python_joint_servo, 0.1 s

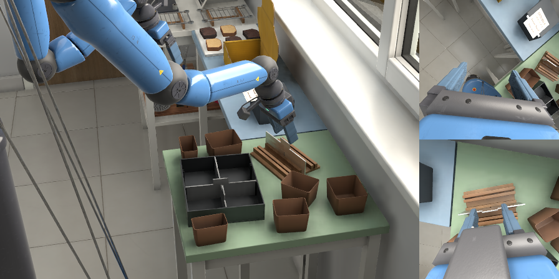R joints -18 29 53 -5 -62 14, 648 -45 875, 35 4 -94, 11 -99 0, 54. L joints 12 -7 125 0 -97 -166, 439 292 1005, 34 7 -94, 42 -90 8, 94. Torso joints 803. Base. Camera -137 -1320 1816, 34 77 -54, 91 -42 -3
right.servo_j([-0.319, 0.506, 0.918, -0.084, -1.078, 0.237])
right.gripper.move(0.054)
left.servo_j([0.206, -0.130, 2.177, -0.002, -1.692, -2.894])
left.gripper.move(0.094)
torso.move(0.803)
base.move(0.000, 0.000, 0.000)

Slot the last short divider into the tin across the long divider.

right.servo_j([-0.320, 0.506, 0.917, -0.084, -1.075, 0.237])
